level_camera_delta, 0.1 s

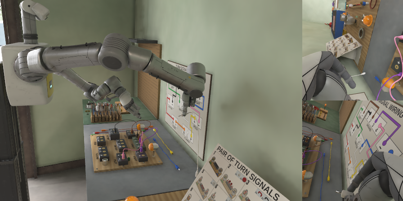R 169 354 1078, -10 99 3, 18 -1 98, 0, tips 17 38 133, 17 61 135, 7 49 68, -11 47 60. L -57 440 1263, 70 71 12, -18 0 98, 14, tips 15 -29 135, 17 -71 135, 7 -47 80, -11 -44 71. Base. Camera 680, 1 27 96, 100 -3 0

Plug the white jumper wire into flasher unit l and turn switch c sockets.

R471463501499487495499t502517493i503484494m500499500r500499500 L502506477501493500499t500500500i500500500m500500499r500500500 B500500500
